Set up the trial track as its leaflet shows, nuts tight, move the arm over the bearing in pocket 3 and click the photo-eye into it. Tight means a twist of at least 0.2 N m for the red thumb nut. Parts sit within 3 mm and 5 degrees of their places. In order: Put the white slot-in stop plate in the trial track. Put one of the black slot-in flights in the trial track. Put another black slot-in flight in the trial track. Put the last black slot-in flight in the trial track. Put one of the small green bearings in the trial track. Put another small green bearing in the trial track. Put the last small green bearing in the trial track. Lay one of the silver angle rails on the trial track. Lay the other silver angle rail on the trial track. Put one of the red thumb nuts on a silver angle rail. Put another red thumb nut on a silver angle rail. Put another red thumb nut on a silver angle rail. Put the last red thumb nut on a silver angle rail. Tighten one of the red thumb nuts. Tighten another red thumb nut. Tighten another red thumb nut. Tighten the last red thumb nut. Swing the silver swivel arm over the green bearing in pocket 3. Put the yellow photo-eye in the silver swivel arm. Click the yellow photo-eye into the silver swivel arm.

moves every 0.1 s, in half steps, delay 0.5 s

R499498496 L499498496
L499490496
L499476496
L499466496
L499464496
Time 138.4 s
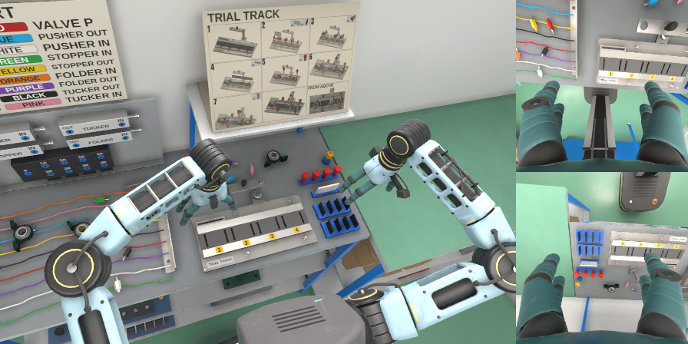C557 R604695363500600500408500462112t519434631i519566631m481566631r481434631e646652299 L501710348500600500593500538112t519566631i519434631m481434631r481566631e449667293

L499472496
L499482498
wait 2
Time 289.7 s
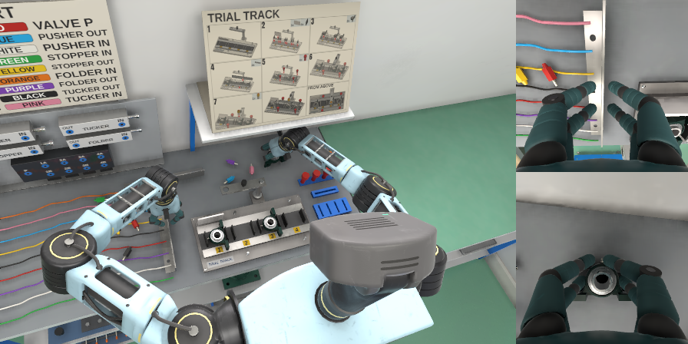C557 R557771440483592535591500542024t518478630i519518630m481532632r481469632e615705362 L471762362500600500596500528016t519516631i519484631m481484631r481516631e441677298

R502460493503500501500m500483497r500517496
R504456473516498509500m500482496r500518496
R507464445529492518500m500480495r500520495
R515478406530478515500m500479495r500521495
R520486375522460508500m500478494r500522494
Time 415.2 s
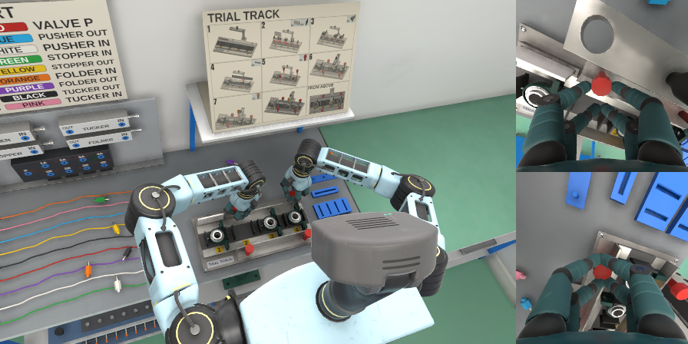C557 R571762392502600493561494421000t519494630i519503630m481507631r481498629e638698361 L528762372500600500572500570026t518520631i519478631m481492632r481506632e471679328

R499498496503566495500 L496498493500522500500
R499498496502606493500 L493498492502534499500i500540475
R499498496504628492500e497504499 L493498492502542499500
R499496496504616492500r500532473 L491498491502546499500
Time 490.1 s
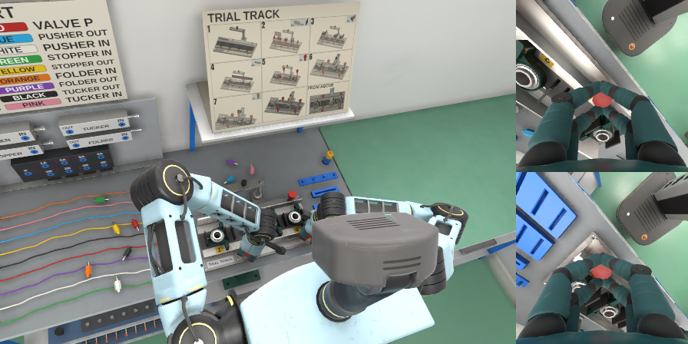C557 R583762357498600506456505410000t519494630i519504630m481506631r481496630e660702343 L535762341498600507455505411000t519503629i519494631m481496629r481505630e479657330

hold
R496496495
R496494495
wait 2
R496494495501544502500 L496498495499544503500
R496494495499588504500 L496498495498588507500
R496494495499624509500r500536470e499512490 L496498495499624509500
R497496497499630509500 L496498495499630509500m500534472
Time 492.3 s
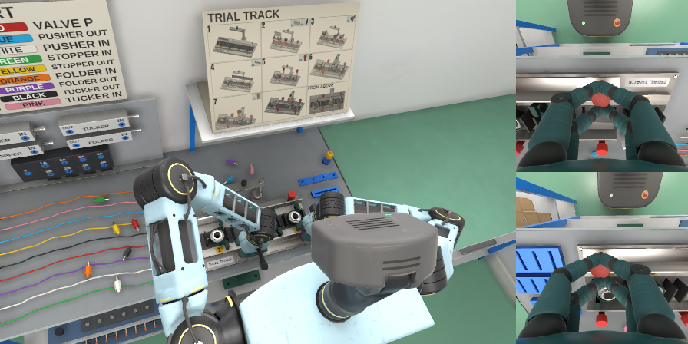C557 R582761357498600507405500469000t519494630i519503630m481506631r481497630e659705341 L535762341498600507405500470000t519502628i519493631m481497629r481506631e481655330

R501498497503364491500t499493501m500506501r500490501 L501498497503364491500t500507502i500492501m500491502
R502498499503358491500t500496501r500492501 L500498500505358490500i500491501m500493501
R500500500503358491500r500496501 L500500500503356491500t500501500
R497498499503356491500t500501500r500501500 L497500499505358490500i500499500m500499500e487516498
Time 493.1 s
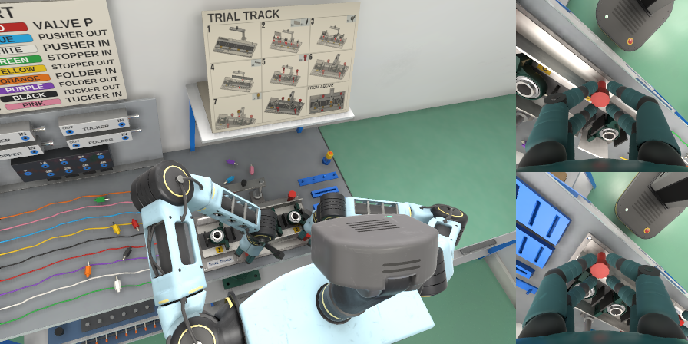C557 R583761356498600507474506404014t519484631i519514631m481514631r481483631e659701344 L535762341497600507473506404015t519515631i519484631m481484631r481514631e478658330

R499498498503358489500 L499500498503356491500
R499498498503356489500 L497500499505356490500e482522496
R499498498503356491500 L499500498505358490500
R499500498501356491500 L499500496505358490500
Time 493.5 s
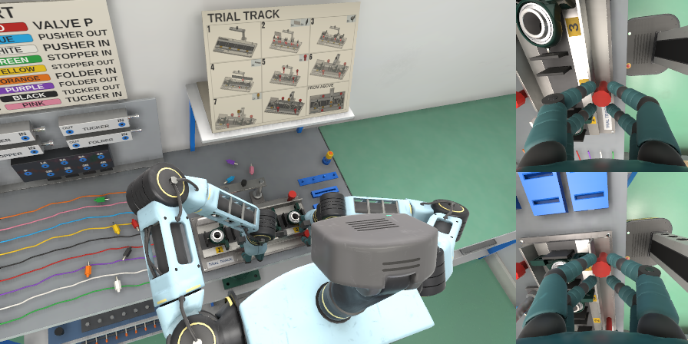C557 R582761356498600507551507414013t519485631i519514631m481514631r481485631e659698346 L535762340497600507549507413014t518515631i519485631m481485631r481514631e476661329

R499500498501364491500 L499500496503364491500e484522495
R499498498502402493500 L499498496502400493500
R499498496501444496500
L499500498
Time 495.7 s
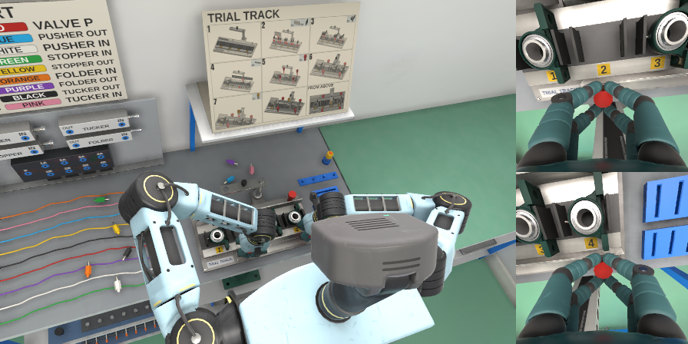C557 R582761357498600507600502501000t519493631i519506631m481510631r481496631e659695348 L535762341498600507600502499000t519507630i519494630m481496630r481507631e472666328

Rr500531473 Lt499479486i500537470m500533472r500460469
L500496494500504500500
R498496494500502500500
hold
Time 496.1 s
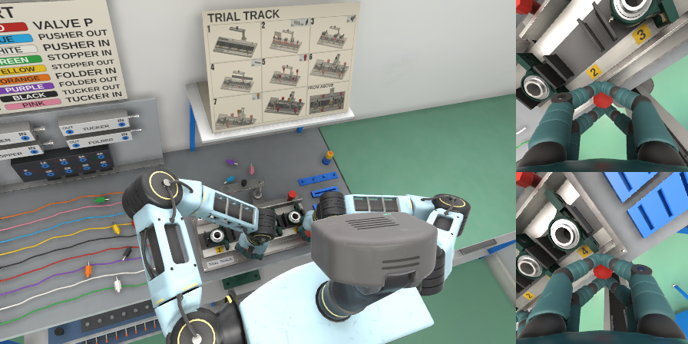C557 R582762357498600506591505459000t519494630i519503629m481508631r481499629e659696347 L535762341498600507591505458000t519504628i519494630m481500629r481509631e474663329

hold
R500496494499544503500 L500496494501542502500
R500496494500588506500 L500496494499586504500
R500496494498622507500 L500496494498622507500
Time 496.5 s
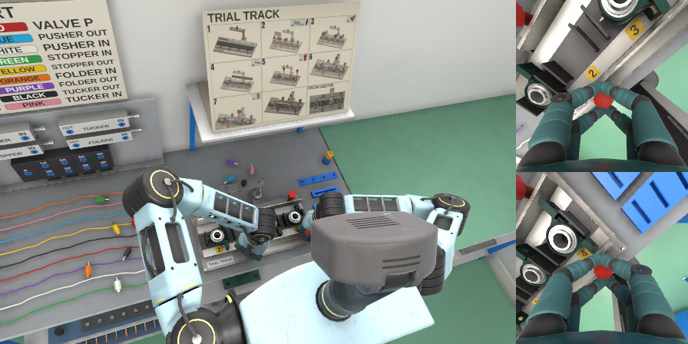C557 R582761357498600507589505455000t519494630i519503629m481508631r481500628e659696347 L535762341498600506588505453000t520503628i519494630m481500629r481509631e474663329

R498496494499630509500i500468473 L500498494499628509500
R497496492498598507500m500459467r500528476 L498498494498598507500
R497496492499558504500r500526478
hold
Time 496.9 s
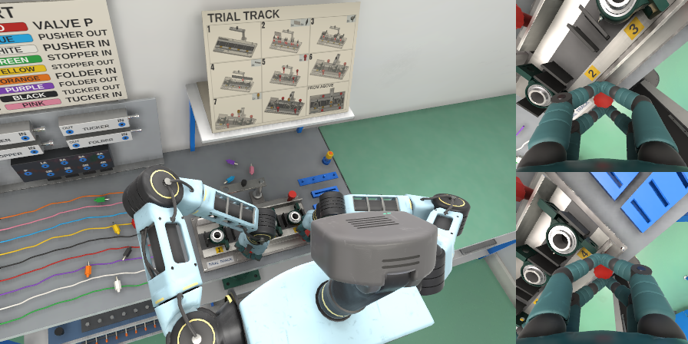C557 R582761357498600506584505446000t519494630i519503629m481509631r481500628e659697347 L535762341498600506583506445000t520503628i519494630m481500629r481509631e475662329

hold
hold
L498498494500502500500
hold
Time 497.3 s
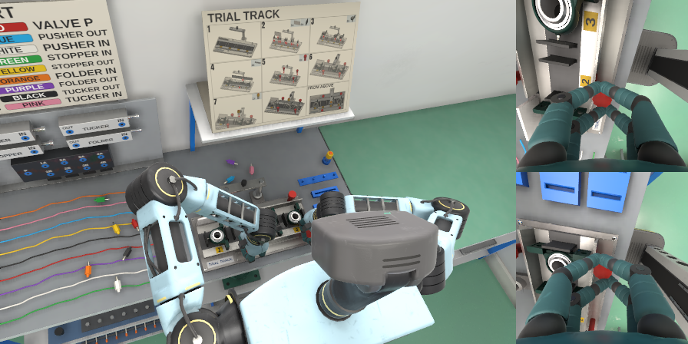C557 R583761357498600507536507407000t519493631i519502629m481510632r481504626e659699345 L535762341498600507535507407000t519503628i519494630m481500628r481509631e476660329

hold
hold
Rt500525484i500472477m500461471r500523482
Rt500513492i500486490m500476485r500508494
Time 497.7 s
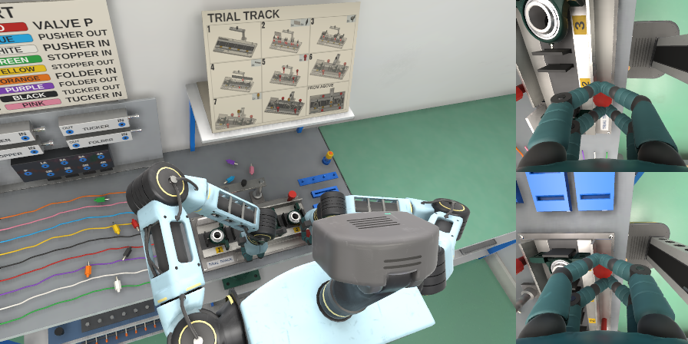C557 R583761357498600507530507405000t519493631i519502629m481510632r481504626e659699345 L535762341498600507530507405000t519503628i519494630m481500628r481509631e476660329

Rt500498499i500505500m500496496r500489503
Rt499492501i500513503m500504499r500482506
Ri500513503m500504499r500482506
Ri500516503r500479507
Rt500499500i500518504r500476508
Ri500520505r500473509
Ri500514503r500480505 L498500494499522503500
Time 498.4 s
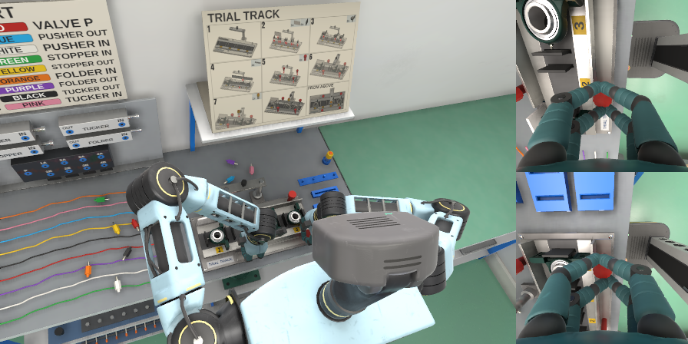C557 R583761357498600506530507405000t519489631i519502628m481513632r481502625e659699345 L535762341498600507529507405000t519503628i519494630m481500628r481509631e476660329

Ri500501500r500499500 L498500494499564504500e509488501
Ri500495499r500507498 L498498494498604507500
Rr500509498 L497498492496628508500
L496498495496614508500
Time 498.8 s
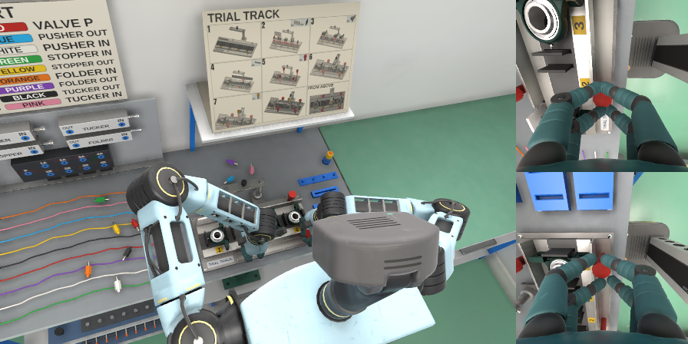C557 R582761356497600506530507405016t518485631i519517631m481515631r481483632e659699345 L535762341498600507529507405000t519503628i519494630m481500628r481509631e476660329

Ri500498500 L497500499497576505500m500531473
hold
Ri500499500 Lr500459468
Lm500529475r500459467
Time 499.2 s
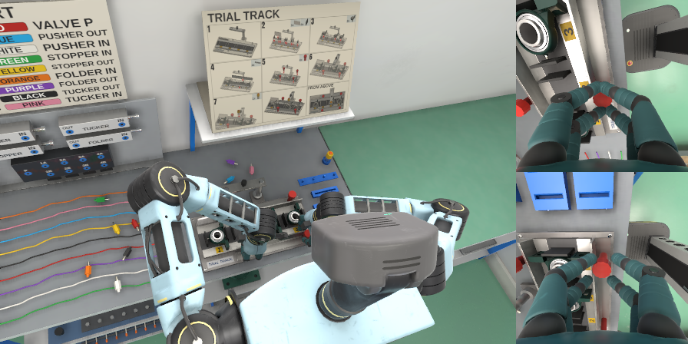C557 R582761356498600506530507405016t518485631i519517631m481515631r481482632e659699345 L535762340498600507485506401000t519503628i519493630m481501628r481510632e478658329

L496500495500502500500
hold
hold
hold
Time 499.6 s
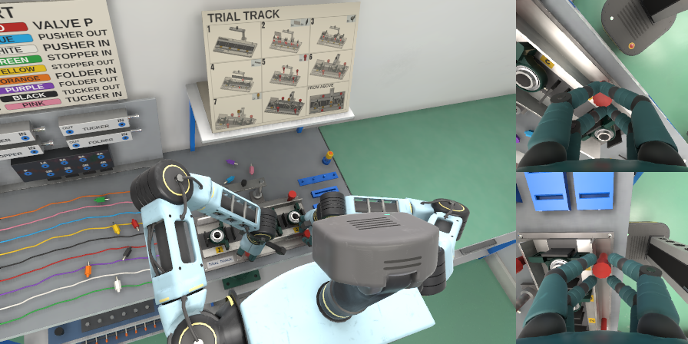C557 R582761356498600506530507405014t518485631i519516631m481515631r481485631e659699345 L536762341498600506454505411000t519502628i519493631m481503627r481510632e479657330

hold
hold
R499500498
hold
hold
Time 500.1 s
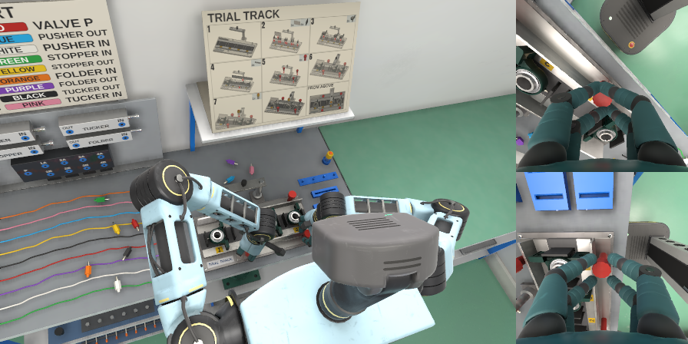C557 R583761357498600506530507405014t518485631i519515631m481515631r481485631e659699345 L536762341498600506453505412000t519502628i519493631m481503627r481510632e479657330

hold
Lt499481487i500537471r500459468
Lt499487492i500529480m500520485r500467478
Lt499501500i500509494m500500498r500487492
Lt499512503i500494500m500484504r500503498
Lt499512503i500492501m500483504r500504499
Lt499511503i500493501m500482505
Lt500505501i500495501m500482505
Lt500501500i500496500m500482504
Li500498500m500490502
Li500501500m500501500
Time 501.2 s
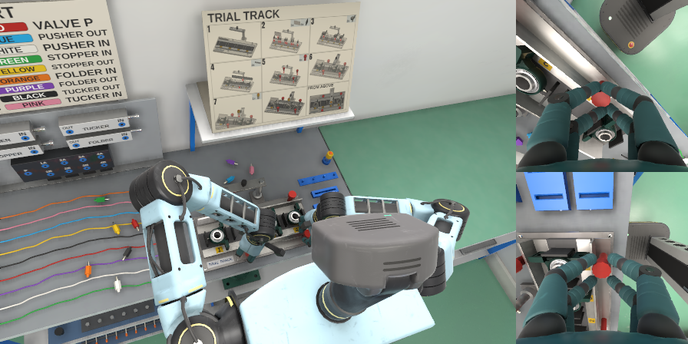C557 R582761356498600507530507405014t518485631i519515631m481515631r481485631e659699345 L535762340498600506453505412009t519513630i519487631m481497627r481514631e479657329

hold
L499498496m500505499
hold
hold
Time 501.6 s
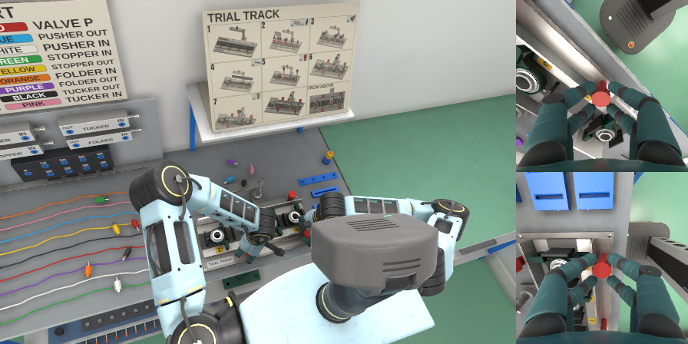C557 R583761357498600506530507405014t518485631i519515631m481515631r481485631e659699345 L535762341498600506453505412016t518516631i519483631m481480632r481515631e479657330

L499490498
L499480496
L499472496
L499470496
L499478498
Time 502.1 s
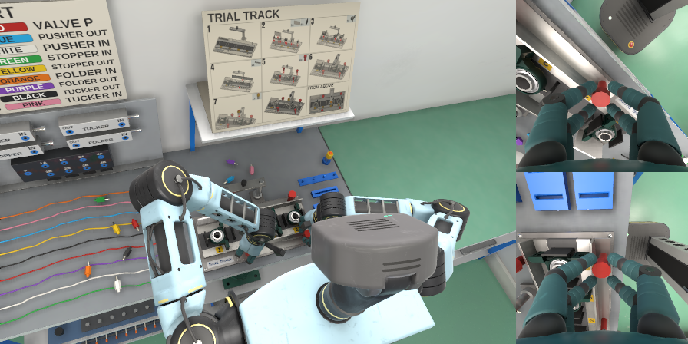C557 R582761356498600506530507405014t518485631i519515631m481515631r481485631e659699345 L535762341498600506453505412014t518515631i519485631m481485631r481515631e479657330

hold
hold
hold
hold
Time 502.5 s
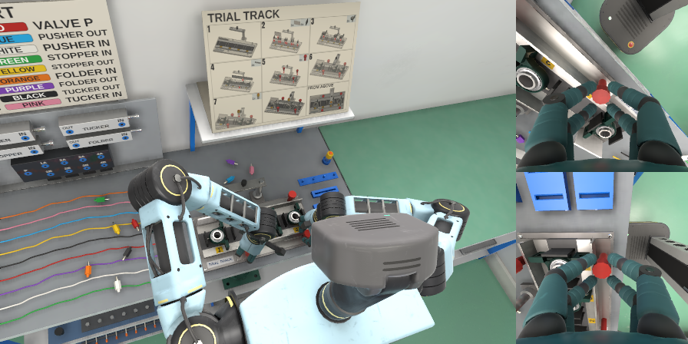C557 R582761356498600506530507405014t518485631i519515631m481515631r481485631e659699345 L535758340498600507453505412014t518515631i519485631m481485631r481515631e478655329

R499484496t500494500i500506500m500506500r500494500 L496480514502478499500t500495500i500506500m500504500r500495500
R500470500499496498500t500487500i500513500m500513500r500487500 L494464532504452499500
R500462513491470497500 L490456554507422496500t500495500i500506500m500504500r500495500e491480491
R499464530482442496500 L489460567508400493500t500495500i500506500m500504500r500495500e493484492
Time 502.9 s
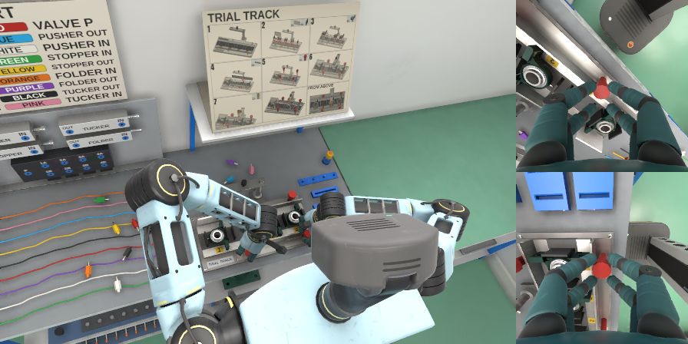C557 R582761357498600506530507405014t518485631i519515631m481515631r481485631e659699345 L535757341498600506453505412014t518515631i519485631m481485631r481515631e477654328

R503472552481412494500 L488464578508388491500t500495500i500506500m500504500r500495500e496488495
R508482567485394494500i500501500 L487464582509382489500t500495500m500504500r500495500
R515490575497384492500 L488466584509380489500m500504500
R522498579508380493500 L485466583511378488500t500499500r500499500
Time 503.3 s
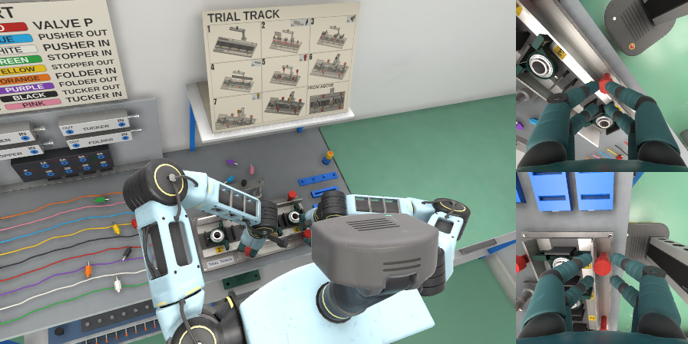C557 R583757357498600504538504407037t518473631i519526631m481526631r481474631e659698346 L534752346497600508479507403003t518510631i519491631m481489631r481510631e476652327

R527502582518380490500 L487466582511378488500t500496498i500508496m500505498r500494497
R530504583523380486500 L487464582511380488500t500495498m500505498r500493497
R530504585523380482500 L487464582511380488500e521494506
R531504587522380478500 L485466583512380485500i500507497e523494507
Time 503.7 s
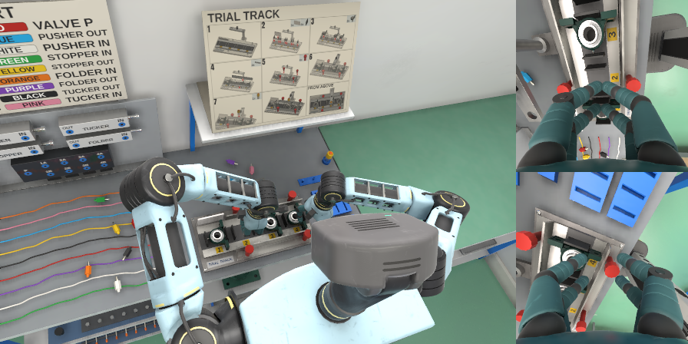C557 R584755368502600497582497442040t518472631i519528631m481528631r481472631e657695350 L532747360497599510543510410000t518506632i519493632m481492631r481506632e476651327

R530506585520382472500 L485466583512380485500
R530506585521382468500 L487470580512386485500t500496498r500495498
R528506585520384464500 L489484567510404486500t500497498i500506497
R530506585518384458500 L491498549509426489500m500504498
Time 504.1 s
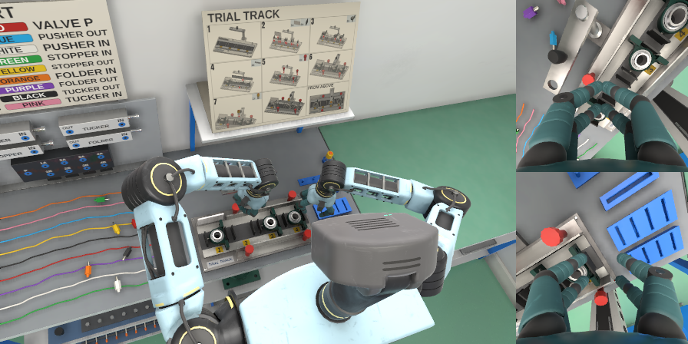C557 R588755380506599510600494496040t518472631i519528631m481528631r481472631e657692351 L531742372496599512586510450000t518506631i519494632m481493631r481505631e477650327

R530506585516386453500 L494506527506454494500
R530506585515388449500
R528506585515390444500e492486513 L499502503504492499500
R530506585514392441500 Lt500497499
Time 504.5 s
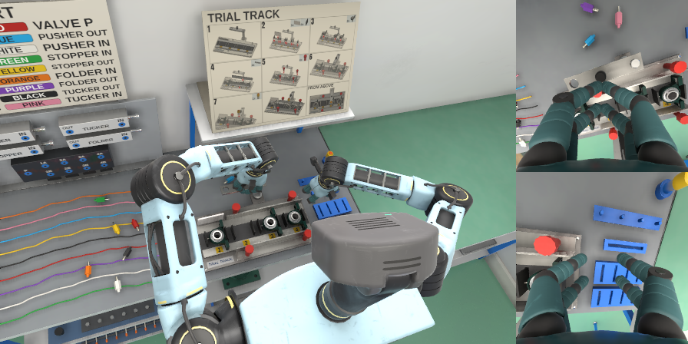C557 R593757395510596526580476556040t518472631i519528631m481528631r481472631e657690352 L529737385495599515599504511000t518506631i519494632m481493631r481505631e481650329

R531506587510396435500 Li500505498m500504498
R529506587504398431500
R529502587488404426500 Lt500497499
R529498587469414426500
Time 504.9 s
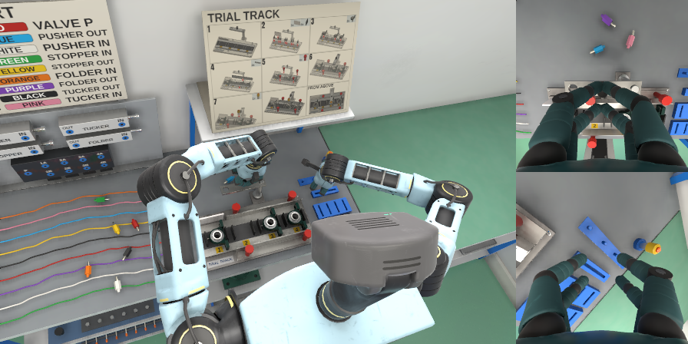C557 R598758410514590541524456587040t518472631i519528631m481528631r481472631e656689353 L528738389494599516595500531000t518506631i519494631m481493631r481505631e483652329

R523492577454434433500 Lt500498498m500504498
R516490560449454447500
R508490535461474466500 Li500504497r500496497
hold
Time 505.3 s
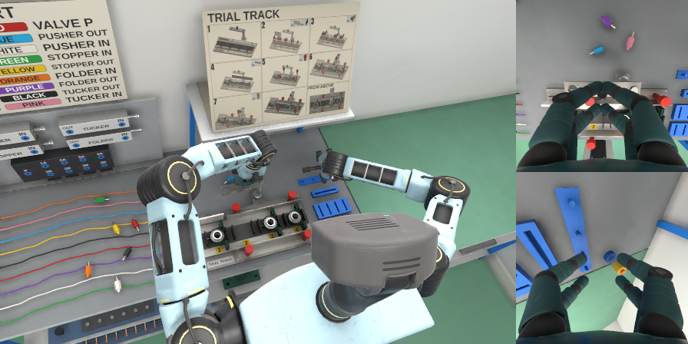C557 R603759424519582553458458580040t518472631i519528631m481528631r481472631e653687356 L528738389495598517595500531000t518507631i519494631m481492631r481505631e483652329

Li500504498m500504498r500496498
hold
hold
Lr500496498
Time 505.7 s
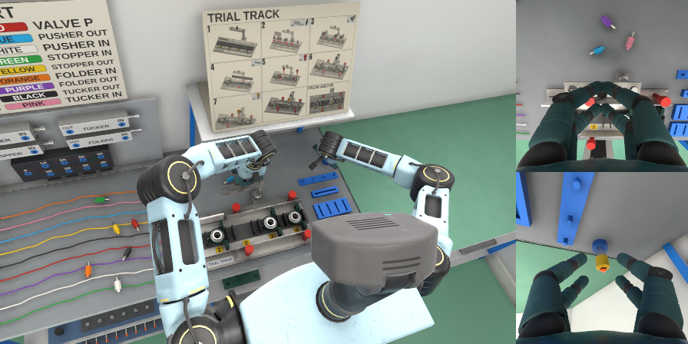C557 R607758436532586539426497567040t518472631i519528631m481528631r481472631e642685363 L528738389495598517595500531000t518507630i519494631m481492631r481505631e483652329

L499508496i500504498
L499524496500498500500
L501534491498494501500
L504536488497488499500m500503498
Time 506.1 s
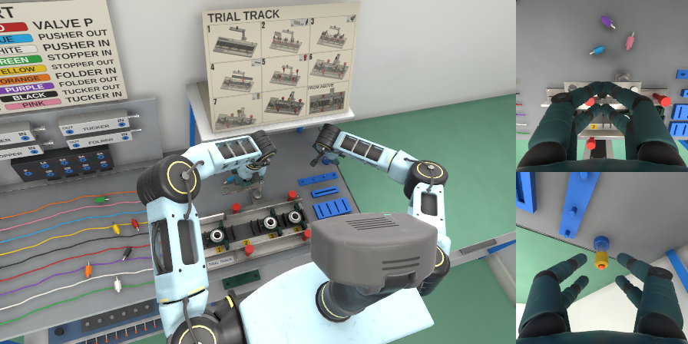C557 R607758436533587538425500567040t518472631i519528631m481528631r481472631e641685364 L528738389495598517595500531000t518507630i519494631m481492630r481505631e483652329

L507528483497478497500
L511516475495464497500m500503499
L515506470492452496500t500493497i500511495m500510496r500490495e520496504
R499496496 L520502466492442494500t500483491i500527483m500525485r500475484
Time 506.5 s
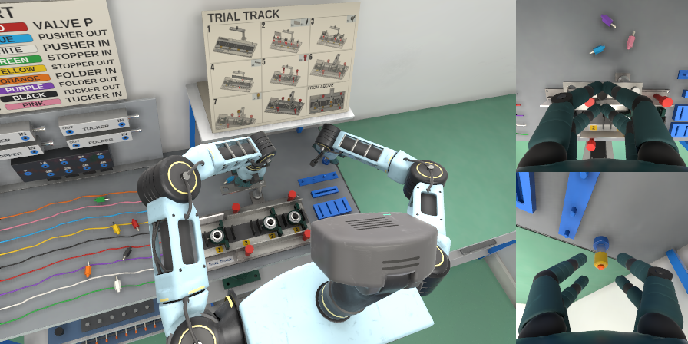C557 R607758436533586538425500567040t518472631i519528631m481528631r481472631e641685364 L528742389494599516594500533000t518507630i519494631m481492630r481505630e483653330

L523500467492438494500t500474483i500537470m500536472r500464471
L526498470491436492500t500474483i500538469m500536471r500464470
L527498474491434492500r500464470
L528498476493434492500
